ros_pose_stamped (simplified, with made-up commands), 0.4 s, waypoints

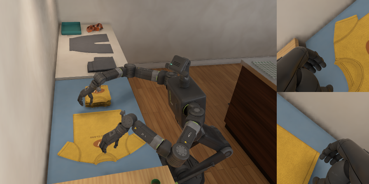R 697 -219 108, 0 0 -100, 100 0 0, 43, tips 15 18 125, 21 76 125, 4 76 125, -12 77 122, -27 78 109. L 595 257 134, -1 0 -100, -100 0 1, 43, tips 15 -18 124, 21 -75 125, 4 -76 125, -12 -76 122, -27 -78 109. Base. Camera 730 1217 1153, -23 -80 -55, -97 24 6
right_pose: {position: {x: 0.6967, y: -0.2194, z: 0.1082}, orientation: {x: -0.708, y: -0.706, z: 0.000, w: 0.000}}
right_gripper: {position: 0.0427}
right_thumb: {thumb_x: 0.0151, thumb_y: 0.0179, thumb_z: 0.1246}
right_index: {index_x: 0.0210, index_y: 0.0756, index_z: 0.1253}
right_middle: {middle_x: 0.0041, middle_y: 0.0755, middle_z: 0.1253}
right_ring: {ring_x: -0.0124, ring_y: 0.0766, ring_z: 0.1217}
right_little: {little_x: -0.0275, little_y: 0.0784, little_z: 0.1090}
left_pose: {position: {x: 0.5952, y: 0.2566, z: 0.1336}, orientation: {x: 0.707, y: -0.707, z: -0.003, w: 0.004}}
left_gripper: {position: 0.0427}
left_thumb: {thumb_x: 0.0153, thumb_y: -0.0179, thumb_z: 0.1241}
left_index: {index_x: 0.0209, index_y: -0.0754, index_z: 0.1251}
left_middle: {middle_x: 0.0042, middle_y: -0.0756, middle_z: 0.1253}
left_ring: {ring_x: -0.0124, ring_y: -0.0764, ring_z: 0.1217}
left_little: {little_x: -0.0274, little_y: -0.0783, little_z: 0.1090}
base: {forward: 0.0000, left: 0.0000, turn_left: 0.000}

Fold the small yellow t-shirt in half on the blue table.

right_pose: {position: {x: 0.7106, y: -0.2217, z: 0.0724}, orientation: {x: -0.708, y: -0.706, z: 0.000, w: -0.001}}
right_gripper: {position: 0.0430}
right_thumb: {thumb_x: 0.0152, thumb_y: 0.0173, thumb_z: 0.1241}
right_index: {index_x: 0.0209, index_y: 0.0750, index_z: 0.1255}
right_middle: {middle_x: 0.0041, middle_y: 0.0751, middle_z: 0.1252}
right_ring: {ring_x: -0.0124, ring_y: 0.0768, ring_z: 0.1217}
right_little: {little_x: -0.0274, little_y: 0.0782, little_z: 0.1090}
left_pose: {position: {x: 0.7120, y: 0.2146, z: 0.0719}, orientation: {x: 0.707, y: -0.707, z: 0.000, w: 0.001}}
left_thumb: {thumb_x: 0.0155, thumb_y: -0.0174, thumb_z: 0.1241}
left_index: {index_x: 0.0209, index_y: -0.0749, index_z: 0.1255}
left_middle: {middle_x: 0.0041, middle_y: -0.0763, middle_z: 0.1253}
left_ring: {ring_x: -0.0124, ring_y: -0.0766, ring_z: 0.1216}
left_little: {little_x: -0.0273, little_y: -0.0782, little_z: 0.1090}
base: {forward: -0.0002, left: -0.0003, turn_left: 0.000}
